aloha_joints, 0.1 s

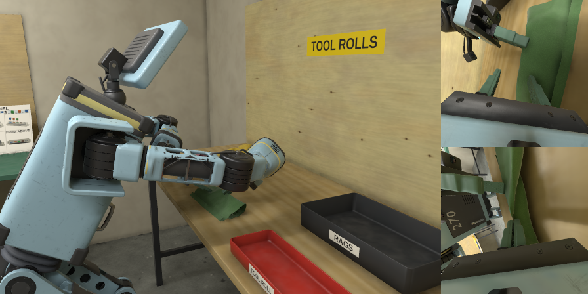R joints 109 14 -84 60 124 -111 -32, 476 -68 53, -75 18 -63, 64 0 -77, 2. L joints 112 27 -104 137 11 -85 17, 456 10 71, 79 -35 -51, -54 0 -84, 57. Torso joints 346. Base. Camera 11 -1136 501, 37 90 -24, 92 -39 -2
[1.952, 0.468, -1.817, 2.383, 0.192, -1.484, 0.294, 0.52, 1.900, 0.249, -1.465, 1.050, 2.157, -1.934, -0.560, 0.02, 0.346, 0.000, 0.000, 0.000]

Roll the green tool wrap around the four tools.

[1.927, 0.437, -1.856, 2.368, 0.082, -1.522, 0.298, 0.52, 1.900, 0.249, -1.465, 1.050, 2.157, -1.934, -0.560, 0.04, 0.346, 0.000, 0.000, 0.000]
